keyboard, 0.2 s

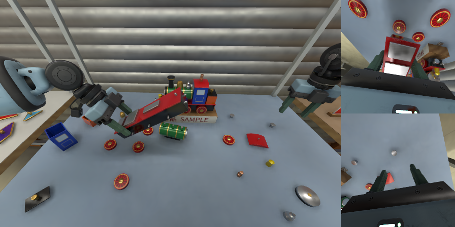R 483 323 354, 0 100 0, 93 0 -36, 63. L -141 312 281, 57 82 -4, 6 0 100, 67. Base. Camera 447, 0 69 73, 100 0 0

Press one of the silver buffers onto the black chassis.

R> d3 f40 w21 x23 L> x10
